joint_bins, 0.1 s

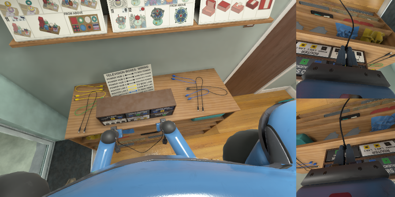R joints -18 -24 117 -7 -72 19, 361 -151 100, 39 0 -92, 0 100 0, 10. L joints -17 -24 118 -7 -72 18, 361 155 102, 38 0 -92, 0 100 0, 9. Torso joints 787. Base. Camera 96 -12 919, 52 -9 -85, -17 -99 0

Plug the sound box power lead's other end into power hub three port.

132 136 114 129 135 125 0 132 135 114 129 135 124 0 128 128 128 128
